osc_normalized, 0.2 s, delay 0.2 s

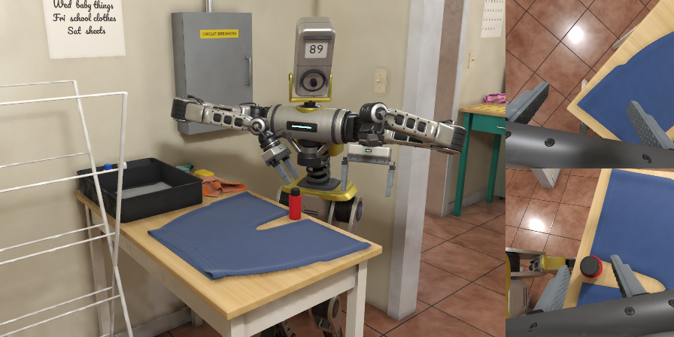R 252 28 144, -1 59 -81, 100 3 1, 57. L 425 330 202, 26 2 -97, 8 -100 0, 110. Base. Camera 1662 676 631, -84 -47 -28, -49 87 -1

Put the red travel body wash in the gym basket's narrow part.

[-0.002, 0.041, -0.155, 0.000, 0.000, 0.000, -0.05, 0.000, 0.000, 0.000, 0.000, 0.000, 0.000, -1.00, 0.000, 0.000, 0.000]
